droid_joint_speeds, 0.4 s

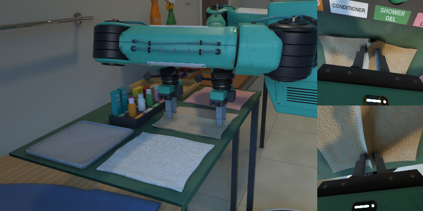R joints 96 6 -109 126 -96 72 -65, 316 39 766, 1 0 -100, 8 -100 0, 23. L joints 95 25 -108 107 89 -74 86, 512 53 766, 0 1 -100, 7 -100 -1, 25. Torso joints 496. Base. Camera -68 942 1173, 55 -77 -33, -82 -57 -6

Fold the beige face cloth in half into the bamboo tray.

[0.00, 0.00, 0.00, 0.00, 0.00, 0.00, 0.00, 0.84, 0.00, 0.01, 0.01, 0.01, 0.01, 0.00, -0.01, 0.82, 0.000, 0.000, 0.000, 0.000]
